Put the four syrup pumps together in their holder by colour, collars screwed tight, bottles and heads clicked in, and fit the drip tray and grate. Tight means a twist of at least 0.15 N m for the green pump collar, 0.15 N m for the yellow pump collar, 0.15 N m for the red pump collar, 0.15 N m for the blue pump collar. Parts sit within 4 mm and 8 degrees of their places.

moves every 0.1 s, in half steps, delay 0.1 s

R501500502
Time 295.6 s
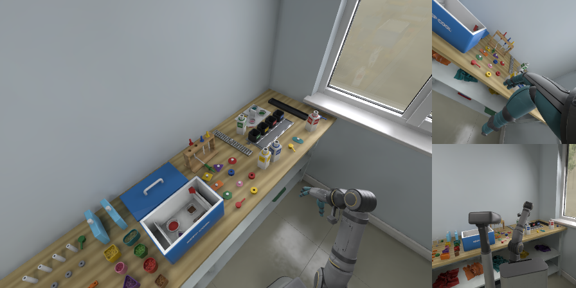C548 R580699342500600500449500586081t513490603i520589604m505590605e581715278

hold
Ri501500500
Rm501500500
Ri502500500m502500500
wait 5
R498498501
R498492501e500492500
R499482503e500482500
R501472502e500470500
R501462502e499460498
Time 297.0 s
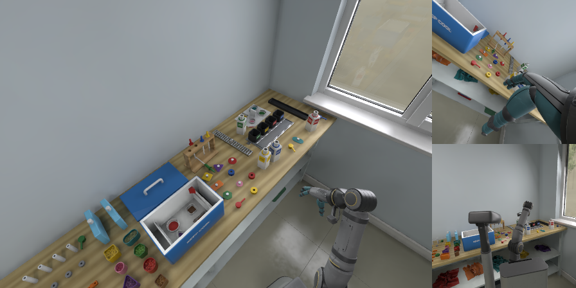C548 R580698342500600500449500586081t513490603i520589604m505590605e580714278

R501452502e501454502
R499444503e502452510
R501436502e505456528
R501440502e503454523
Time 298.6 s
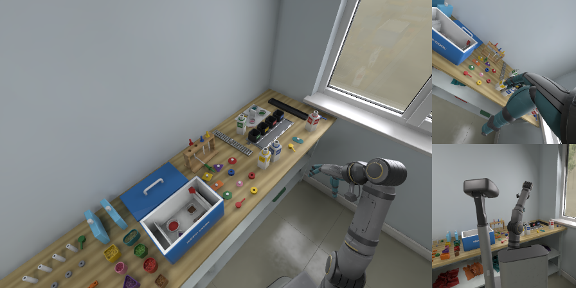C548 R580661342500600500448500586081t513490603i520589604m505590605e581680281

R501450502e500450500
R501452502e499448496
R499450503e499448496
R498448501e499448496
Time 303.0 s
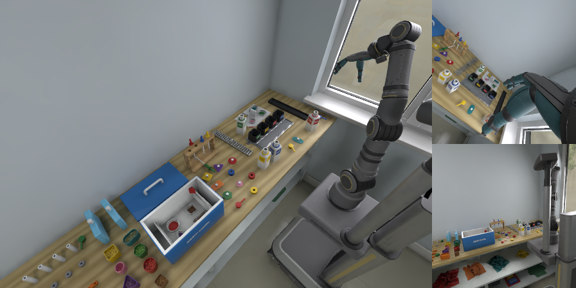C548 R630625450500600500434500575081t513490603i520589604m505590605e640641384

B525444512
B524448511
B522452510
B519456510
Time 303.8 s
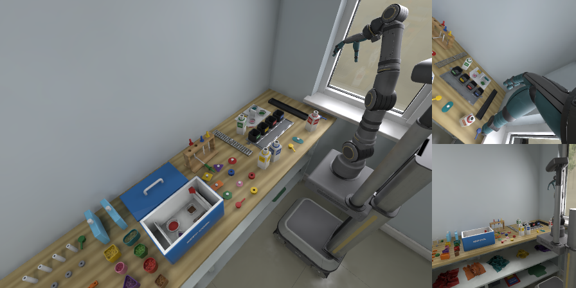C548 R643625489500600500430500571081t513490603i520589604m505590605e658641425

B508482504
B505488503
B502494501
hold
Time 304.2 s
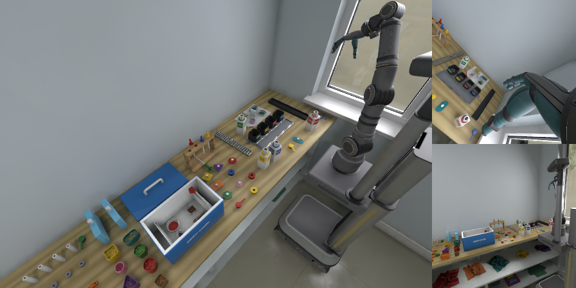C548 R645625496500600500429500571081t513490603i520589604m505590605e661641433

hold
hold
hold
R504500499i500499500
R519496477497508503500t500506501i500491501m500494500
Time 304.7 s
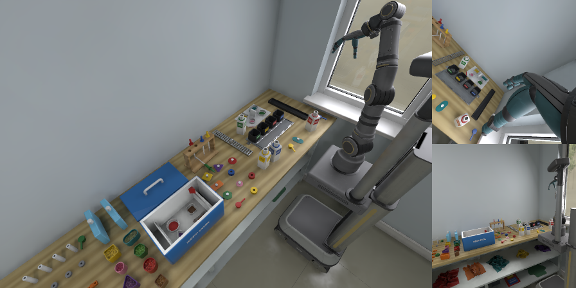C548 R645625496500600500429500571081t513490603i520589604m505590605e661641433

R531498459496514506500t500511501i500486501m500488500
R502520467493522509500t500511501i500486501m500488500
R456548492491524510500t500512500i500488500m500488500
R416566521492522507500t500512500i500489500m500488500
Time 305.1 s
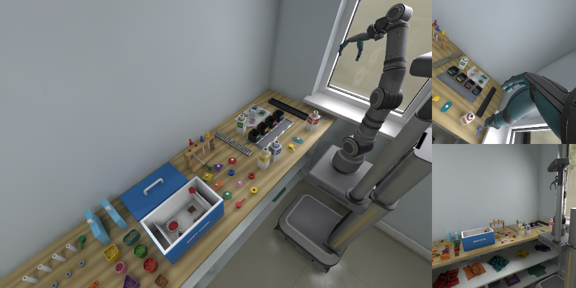C548 R647627490495600497436499577064t513500605i520574606m505578605e663640426

R400568540495518504500t500512500i500496500m500488500
R396566552497514503500t500505500i500496500m500495500
R395564555498512505500t500504500m500496500
R394566553496512506500t500504499i500496499m500498499
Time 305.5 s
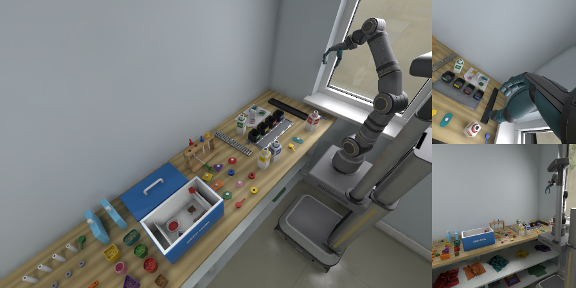C548 R630639497492600494445500583043t513511605i520567606m505567605e664640419

R395568549497512508500t501520496i499489498m500490497
R397572544499514507500t500502500i500498500m500498500
R398576537499514507500t500497501i500502501m500501501
R399578532499514507500
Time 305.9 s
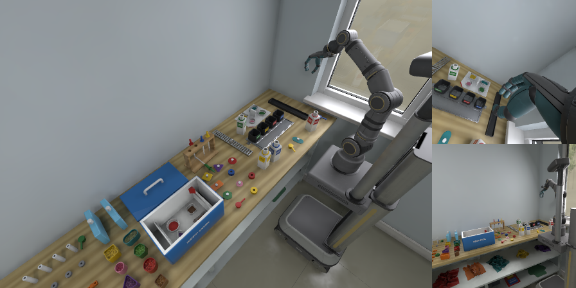C548 R612651505488599493452500587028t513521603i519561605m505562604e661640422

R398580530497514508500
R399582528497514508500m500501500
R399584523497514508500
R400584521499516507500
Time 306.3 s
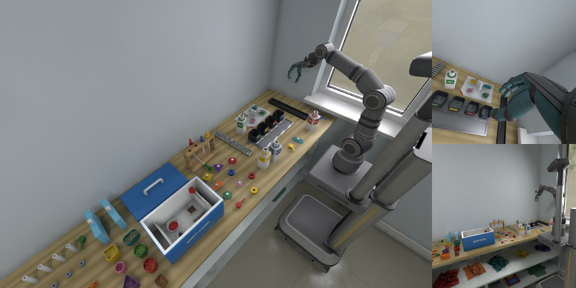C548 R594665510484598492459500591038t513514605i520564606m505565605e657640427

R402584520499516507500
R401586516499516507500
R403588515497514508500
R402588513497514510500
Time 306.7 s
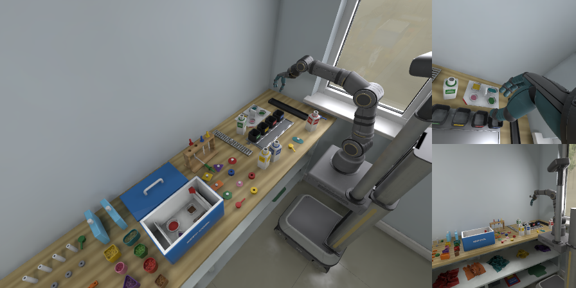C548 R576680513479598493468500595038t513514605i520564606m505565605e651642434

R404588513499516509500
R405588510499516509500
R405588510499516509500
R405588510499516509500
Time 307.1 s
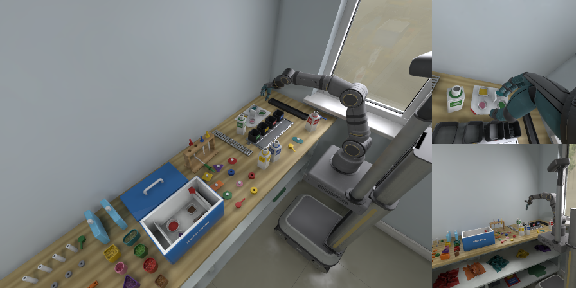C548 R559696515474596494477500597038t513514605i520564606m505565605e641646442

R404588513499516509500
R406586512499514509500
R409584515499514507500
R424572513500512506500
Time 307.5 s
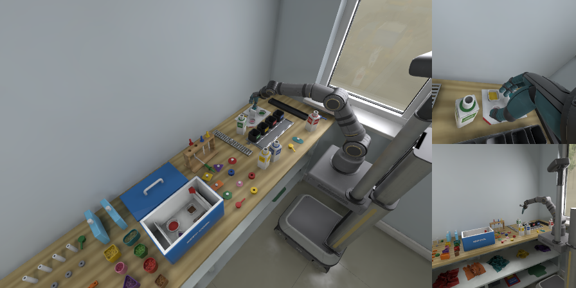C548 R541712517469595495486500599038t513514605i520564606m505565605e627655448

R441558513500510504500
R465534510501506504500
hold
hold
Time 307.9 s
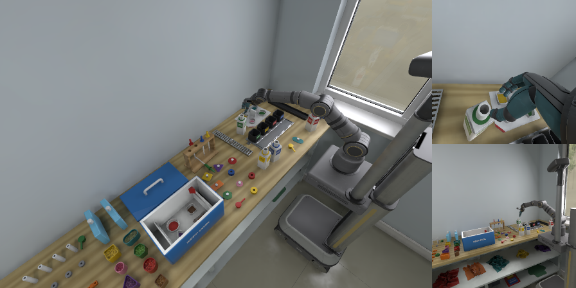C548 R531721519466594497492500600038t513514605i520564606m505565605e617666451

hold
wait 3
R503496501
hold
hold
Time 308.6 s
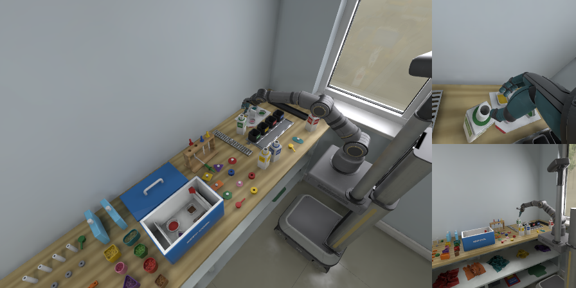C548 R531721519466594497492500600038t513514605i520564606m505565605e617667451

R501500502
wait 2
R497516488
R492532475
R487540473
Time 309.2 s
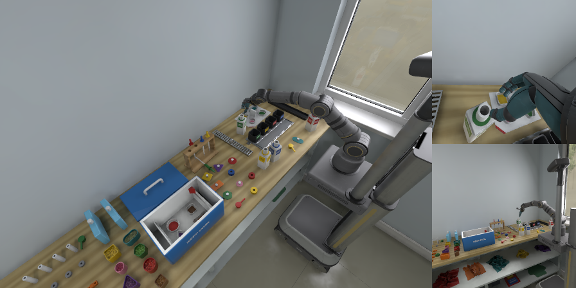C548 R531722519466594497492500600038t513514605i520564606m505565605e616667451

R486542482
R487538490
R490534496
R493524499
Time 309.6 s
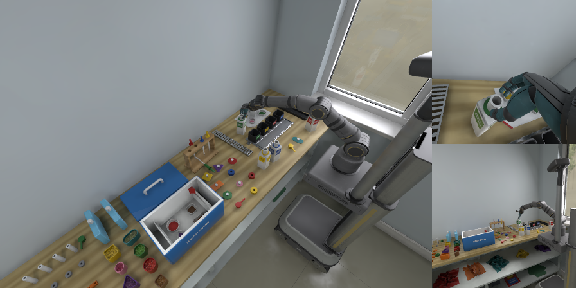C548 R529729515466594497492500600038t513514605i520564606m505565605e614668449

hold
hold
hold
Rt500504500i500496500m500497500
Rt500506500i500494500m500495500
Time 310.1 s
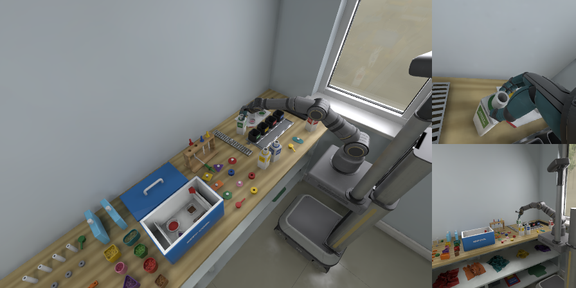C548 R528732515466594497492500600038t513514605i520564606m505565605e613670449

Ri500494500m500495500
Rt500505500i500494500m500495500
Rt500505500i500494500m500495500
Rt500505500i500493500m500495500
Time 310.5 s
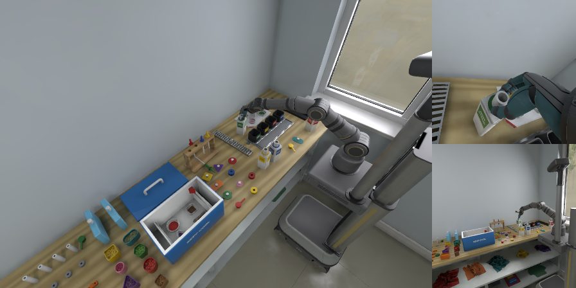C548 R528732515466594497492500600026t513520605i520557606m505559605e613670449

Rt500500499i500493500m500500499
Rt500506498i500497499m500498499
Rt501513497i499496498m500495498
Rt502520495i499493497m500493498
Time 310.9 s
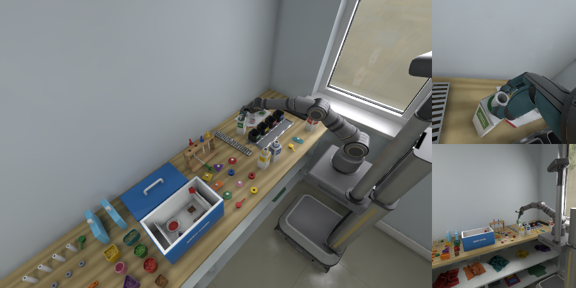C548 R528732515466594497492500600024t513519605i520554606m505558605e613670449

R501494502m500492497
R500472500
R502442499500504500500m499491497
R509412494500514500500i498490497
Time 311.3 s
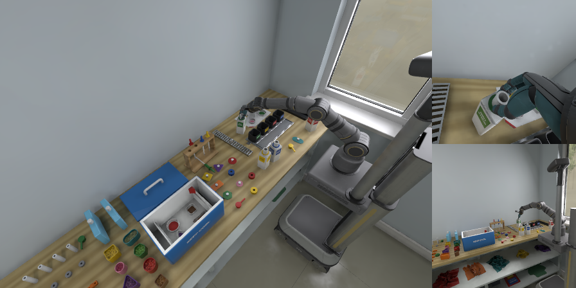C548 R527730515466594497492500600021t513522604i520555606m506556604e613670449

R518396486499524498500
R540406465500532496500
R560428446500536496500
R577464435500534496500
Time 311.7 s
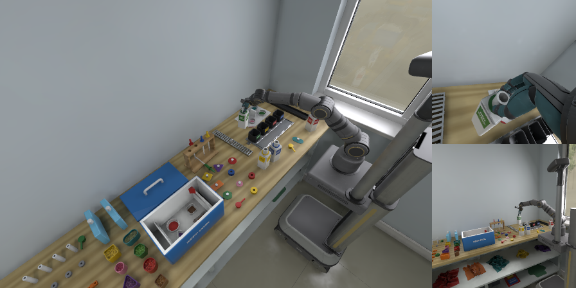C548 R532714511467594502507500600020t513522604i520555606m505556604e615665445

R583492432501530497500e552436447
R573512440500524496500
R559516453499520498500
R534512471499512498500
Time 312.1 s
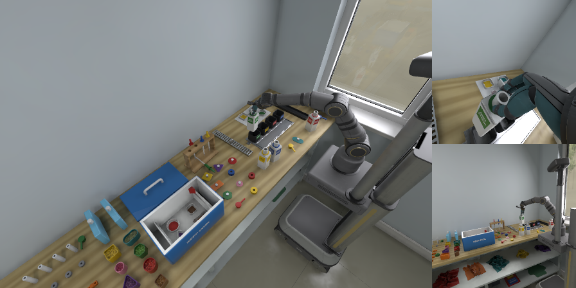C548 R545712500470595509524499597020t513522604i520555606m505556604e623654435

R516506487
hold
R503500501499500498500
hold
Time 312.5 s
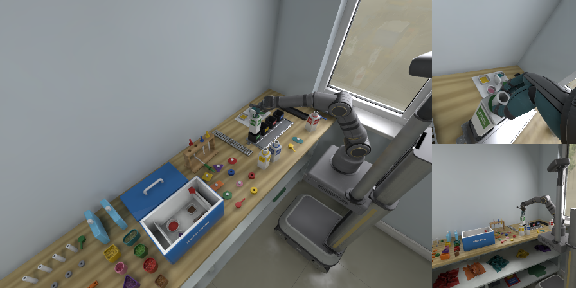C548 R548713497470595510528499596020t513522604i520555606m505556604e626652433

hold
R500500496500506500500
R501502491503512501500
R501510491503512501500
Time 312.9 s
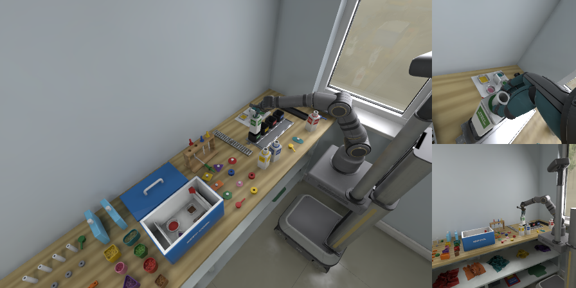C548 R548713497471595510529499596020t513522604i520555606m505556604e625652433

R500516496
R500520500
R501520502
R503520501
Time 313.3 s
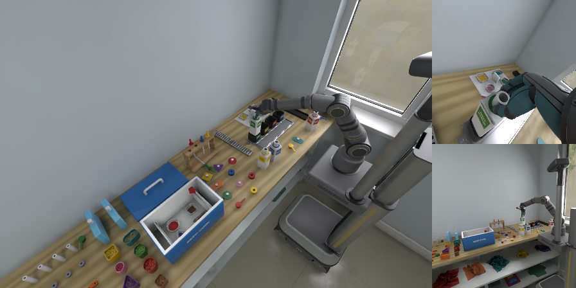C548 R547716496471595512533498594020t513522604i520555606m505556604e624653432

R503524501
R501534502
R501546502
R501554502
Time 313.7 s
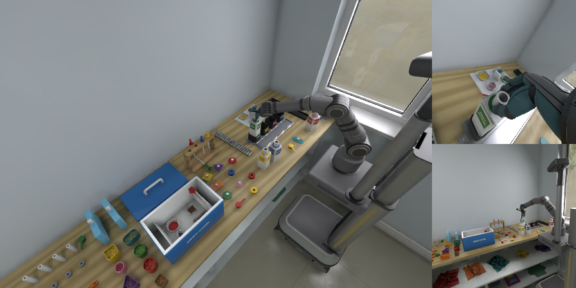C548 R548721496471595512533498594020t513522604i520555606m505556604e623653432

R501556502
R503546501
R503536501
R503528501
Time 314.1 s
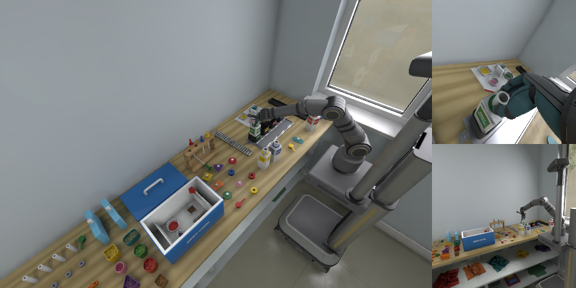C548 R548730496471595512533498594020t513522604i520555606m505556604e620656432

R502532499
R500540500
R498546501
R498546501
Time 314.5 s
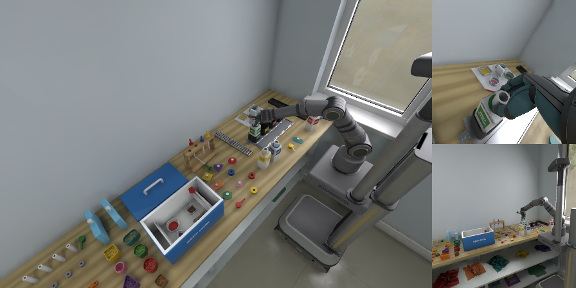C548 R548731496470594513533498594020t514522604i520555606m505556603e619656432

R499544503
R495502504500500500500
R495504504
R495504504500500500500
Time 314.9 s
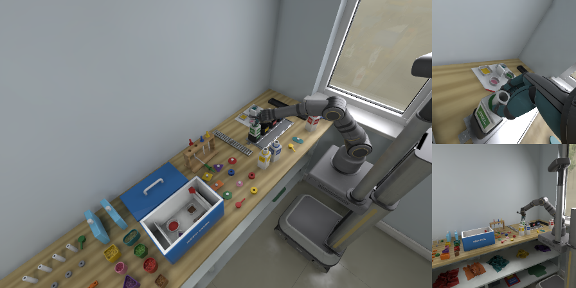C548 R548731496470594513533498594020t513522604i520554606m505556603e619656433

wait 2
R499504503
R499502503
R501500502
R500500500
R500498500499500498500
R501498497499502496500
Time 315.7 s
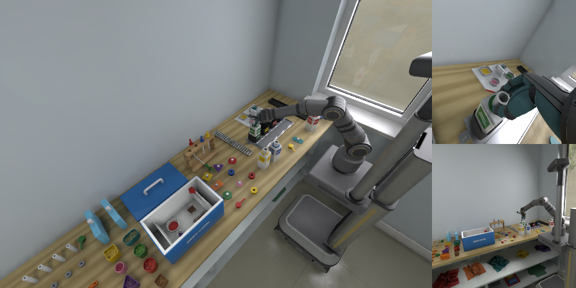C548 R548731496470594513533498594020t513522604i520554606m505555604e620656432

hold
R499498498
hold
hold
R500508500
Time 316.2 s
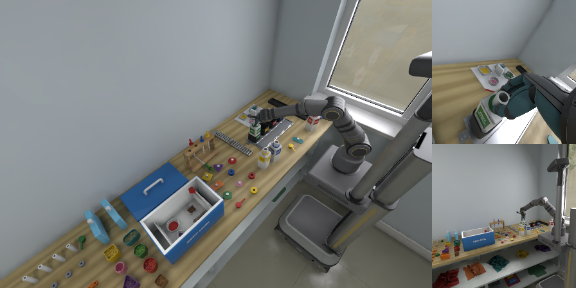C548 R548730496471595512534498594020t513523604i520555606m505556604e619656432

R502518499
R502528499
R500538500
R499548498
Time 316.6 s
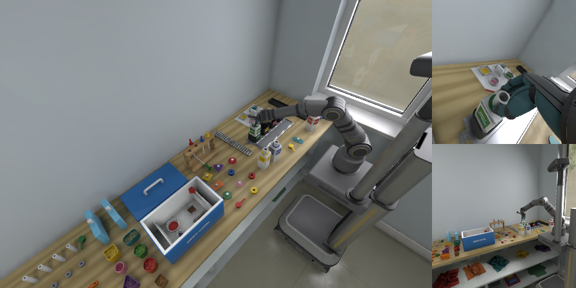C548 R548731496470595513533497594020t513523604i520555606m505556603e619656432

R500558500
R495502504500500500500
R495504504
hold
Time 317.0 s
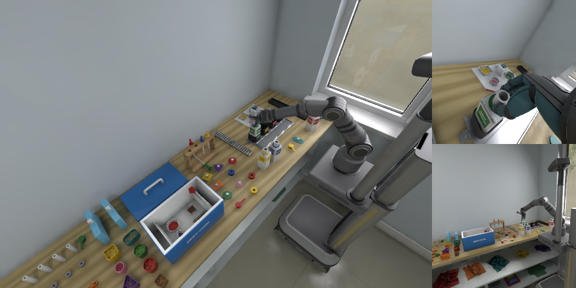C548 R548731496470594513533498594020t513523604i520555606m505556603e619656432

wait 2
R497504503
R499504503
R499502503
R501500502
hold
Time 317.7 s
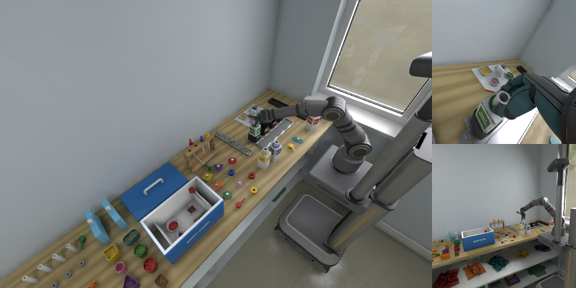C548 R547731496470594513533497594020t513523604i520555606m505556604e619656432

R500500500497500499500
R500500500497500497500
hold
hold
hold
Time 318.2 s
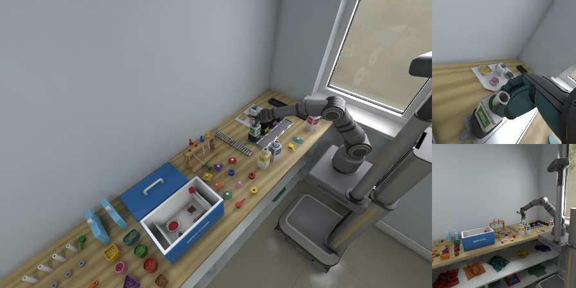C548 R548731496471595512533498594020t513523604i520555606m505556604e619656432

R502508499
R502516499
R502526499
R500536500
R500544500
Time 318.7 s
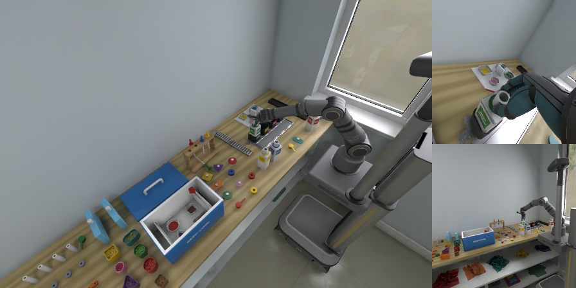C548 R548731496470595513533498594020t513523604i520555606m505556603e619656432

R500554500
R500564500
R495504504500500500500
hold
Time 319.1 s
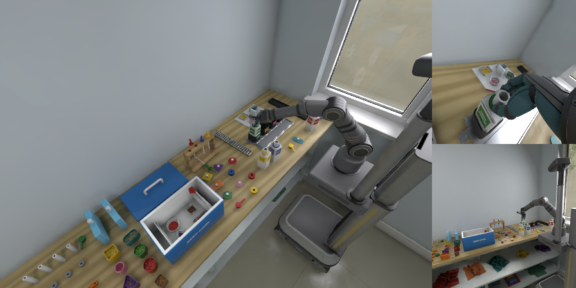C548 R548731495469594513532498595020t514523604i520555606m506557603e619656432

hold
hold
hold
R499504503
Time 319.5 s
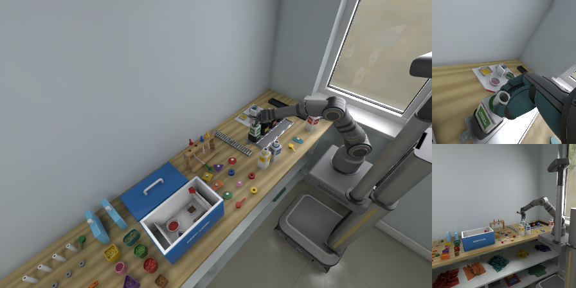C548 R547731496469594513533498595020t513522604i520554606m505556604e619656432

R499502503
R501500502
R501500502499500498500
R501500502497502497500
R500500500497502497500
hold
